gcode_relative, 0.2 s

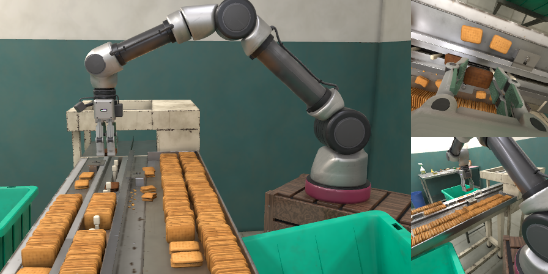R 641 -636 102, -1 -1 -100, -71 -71 1, 57. Camera 1402 318 366, -78 -60 -19, -61 79 0

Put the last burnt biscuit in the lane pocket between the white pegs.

G91 G1 X0.1 Y0.4 Z-2.3 A0.0 B0.0 C0.0 S53.3
